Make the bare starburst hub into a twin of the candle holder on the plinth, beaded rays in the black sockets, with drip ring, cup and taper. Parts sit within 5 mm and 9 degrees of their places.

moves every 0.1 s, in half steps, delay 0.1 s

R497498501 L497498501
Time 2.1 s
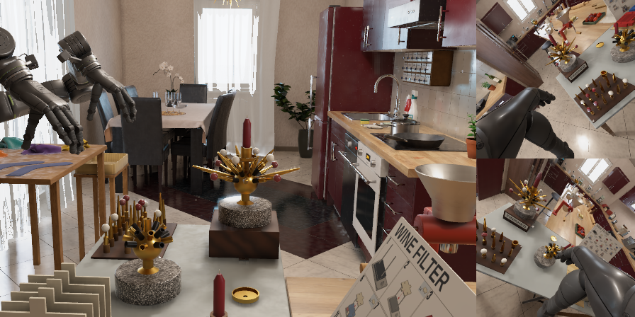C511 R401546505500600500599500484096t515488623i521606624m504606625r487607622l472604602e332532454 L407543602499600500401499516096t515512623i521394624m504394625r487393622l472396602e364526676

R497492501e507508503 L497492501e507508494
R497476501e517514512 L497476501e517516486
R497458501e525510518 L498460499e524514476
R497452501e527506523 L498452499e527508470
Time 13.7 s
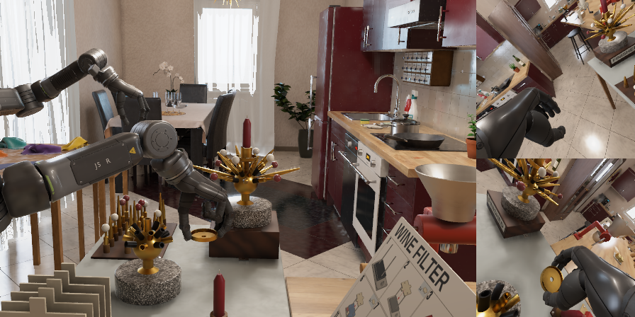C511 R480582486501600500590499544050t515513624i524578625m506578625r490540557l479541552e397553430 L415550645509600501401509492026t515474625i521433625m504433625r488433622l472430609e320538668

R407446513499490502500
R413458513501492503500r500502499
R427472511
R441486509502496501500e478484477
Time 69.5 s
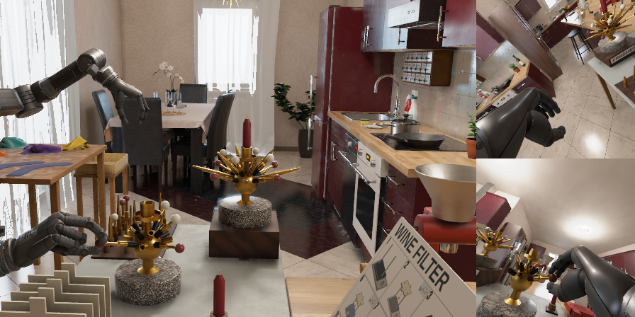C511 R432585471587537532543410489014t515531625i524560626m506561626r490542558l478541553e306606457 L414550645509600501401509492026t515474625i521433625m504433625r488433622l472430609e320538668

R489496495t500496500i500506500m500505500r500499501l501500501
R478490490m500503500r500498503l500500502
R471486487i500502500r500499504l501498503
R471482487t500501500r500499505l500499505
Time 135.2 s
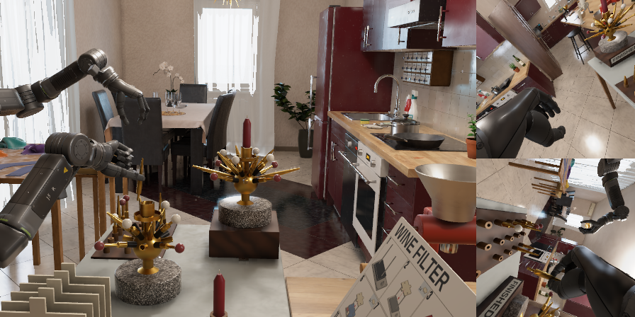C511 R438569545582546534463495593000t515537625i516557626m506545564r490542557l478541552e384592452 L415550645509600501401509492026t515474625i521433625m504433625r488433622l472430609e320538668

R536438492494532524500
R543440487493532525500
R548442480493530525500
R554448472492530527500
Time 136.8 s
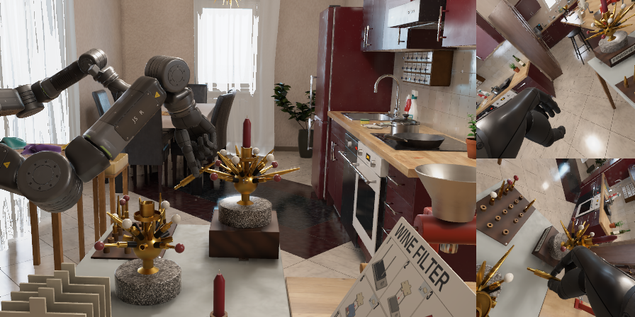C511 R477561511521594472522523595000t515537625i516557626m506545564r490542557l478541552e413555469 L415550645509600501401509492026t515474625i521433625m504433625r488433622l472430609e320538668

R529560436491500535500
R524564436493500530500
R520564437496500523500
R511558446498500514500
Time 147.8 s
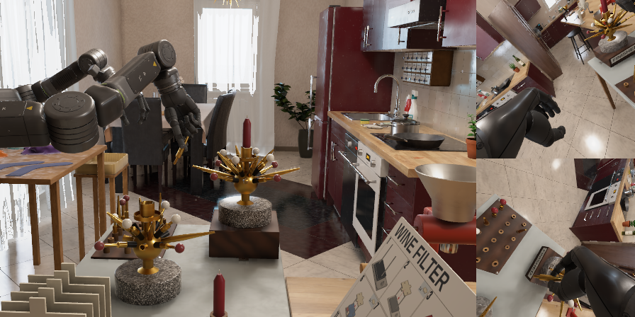C511 R466552550523584451527542586000t515535624i517556626m507545564r490542557l478541552e416531490 L415550645509600501401509492026t515474625i521433625m504433625r488433622l472430609e320538668

R528516390495504520500t502508498m500500499r500501499
R525522391498504519500
R522528392502506516500
R517532394502508514500
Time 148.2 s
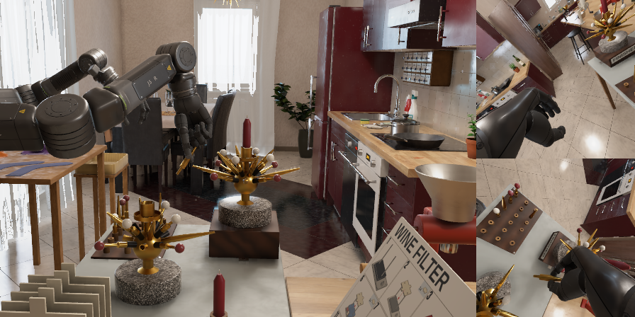C511 R471555528510585449523548585000t515535624i517556626m507545564r490542557l478541552e417532479 L415550645509600501401509492026t515474625i521433625m504433625r488433622l472430609e320538668

R509540397501508512500
R505544401503506508500e490526430
R496548412502504505500e486526428
R488546429e483530435
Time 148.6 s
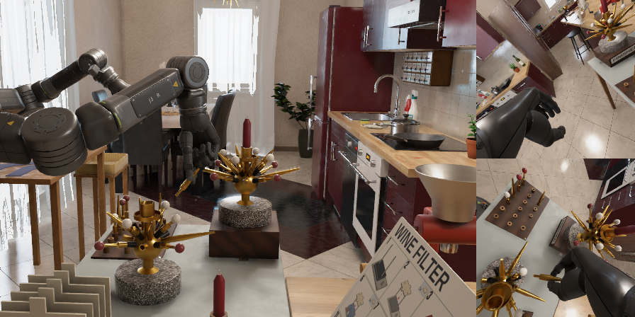C511 R474563508500587450523548584000t515535624i517556626m507545563r490542556l478541552e416537466 L415550645509600501401509492026t515474625i521433625m504433625r488433622l472430609e320538668

R481538454
R479530473502500501500
R485516489
R494506495
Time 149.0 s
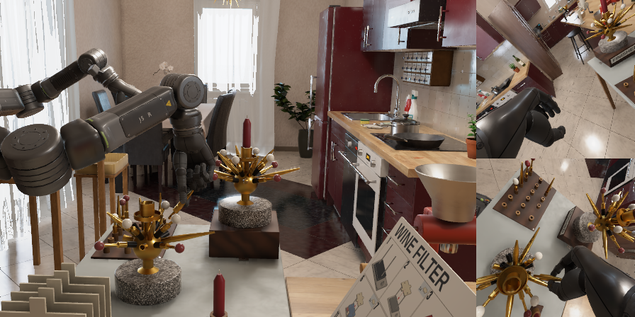C511 R471572497499587451523548585000t515535624i517556626m507545563r490542556l478541552e413543455 L415550645509600501401509492026t515474625i521433625m504433625r488433622l472430609e320538668

hold
hold
hold
R499498497502502501500
R499500497504504500500
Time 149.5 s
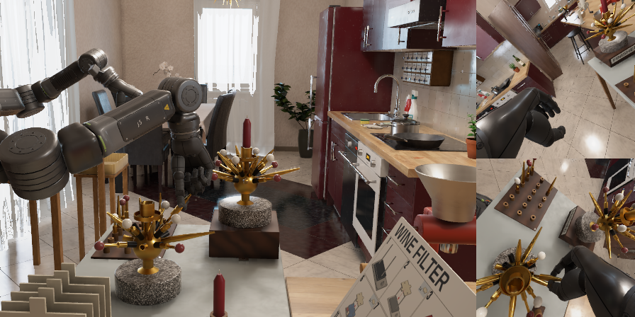C511 R470573497498587451523548585000t515535624i517556626m507545563r490542556l478541552e412544454 L415550645509600501401509492026t515474625i521433625m504433625r488433622l472430609e320538668

R497502497504504500500
R495504498
R493506497
R489508495
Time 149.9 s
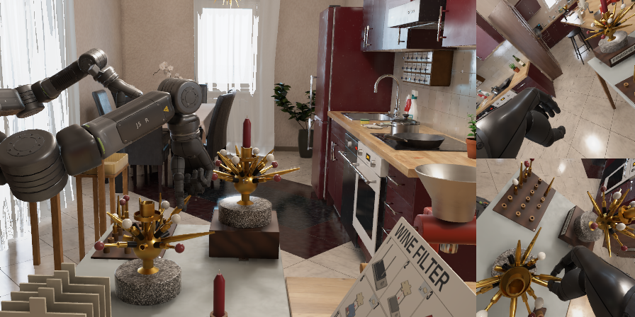C511 R470573497497588453525546585000t515535624i517556626m507545563r490542556l478541552e412545453 L415550645509600501401509492026t515474625i521433625m504433625r488433622l472430609e320538668

R485512493
R484514493
R485514493
R488510492
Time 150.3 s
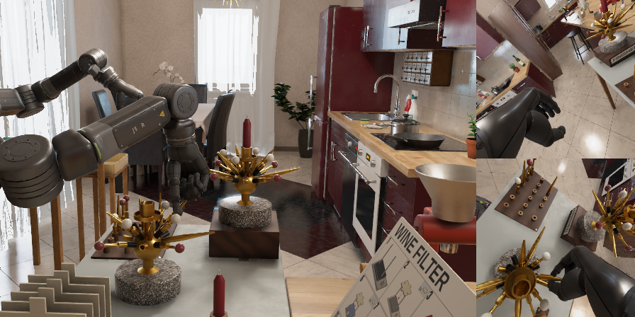C511 R468576496497588453525546585000t515535624i517556626m507545563r490542556l478541552e411547451 L415550645509600501401509492026t515474625i521433625m504433625r488433622l472430609e320538668

hold
R496500498
hold
hold
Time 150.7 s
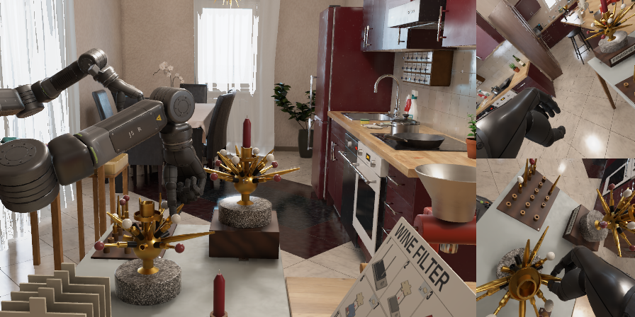C511 R466578495497588453525546585000t515535624i517556626m507545563r490542556l478541552e410548449 L415550645509600501401509492026t515474625i521433625m504433625r488433622l472430609e320538668

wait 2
Rt502506499i501493498
R499498497502498501500t501502499i500498499
R499498497502500501500t500499500i500501500
R498498499500502500500t500499500i500501500
Rt500498500i500502500
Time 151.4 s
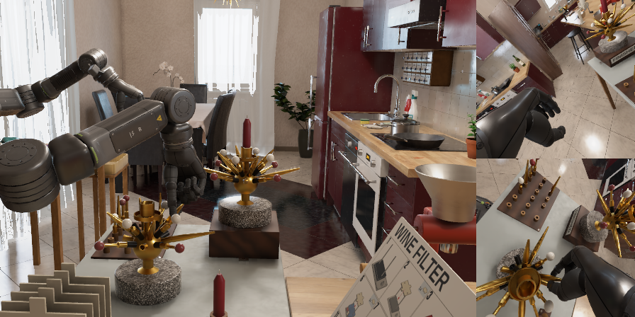C511 R467578495497589454524546586002t515534624i517557626m507545563r490542556l478541552e410548449 L415550645509600501401509492026t515474625i521433625m504433625r488433622l472430609e320538668

R498496499t500498500i500502500
R498484505t500495500i499506500m500500502r500499501l500499501
R498468514t500497500m500499505r500499504l501498503
R499452532i499504499m500499504l501498506
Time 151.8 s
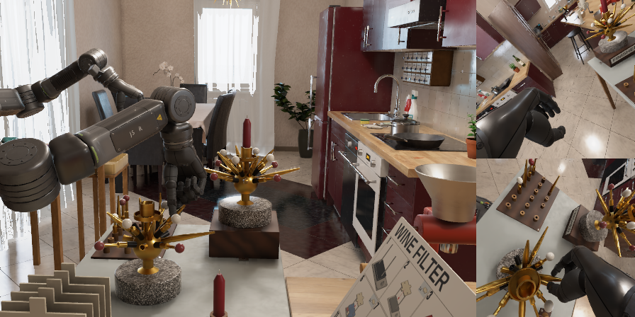C511 R466577496497588453525546585006t515531624i516561626m507545564r490542557l478541552e410547450 L415550645509600501401509492026t515474625i521433625m504433625r488433622l472430609e320538668

R498444548i499501499m500498505r500499507
R495440570m500498504r500499505
R494446587499500497500m500499504r500499504l500500502
R489456602500498489500r500500502l500500502
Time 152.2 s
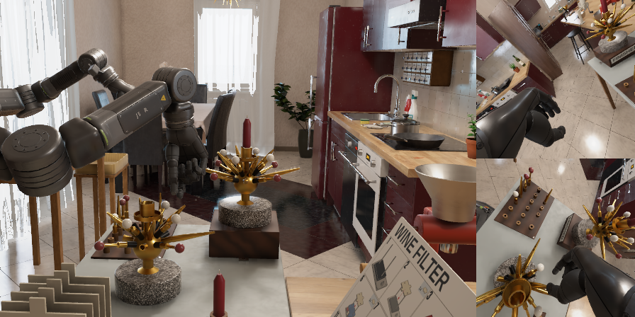C511 R466567505497588453525546585009t515530624i515564625m507542570r490540564l479539558e414542458 L415550645509600501401509492026t515474625i521433625m504433625r488433622l472430609e320538668

R485470605502498481500
R480484598505500474500m499501501
R479494589507500466500
R478502582505500460500m500501501
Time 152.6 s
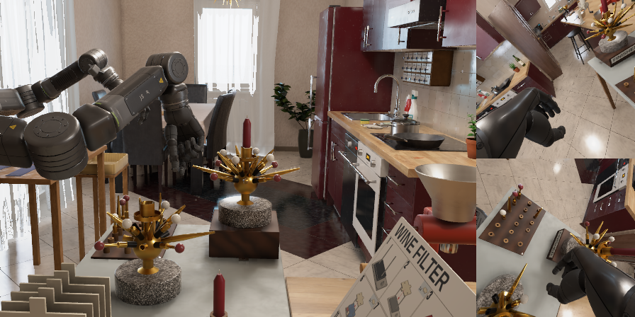C511 R465560526507589454529542586009t515530624i515564625m507542572r490540566l479539560e416539470 L415551645509600501401509492026t515474625i521433625m504433625r488433622l472430609e320538668

R478510578505502460500m500501501e501512522
R475516581505504460500m500501501
R473522580503506460500m500501501
R471530579503506460500
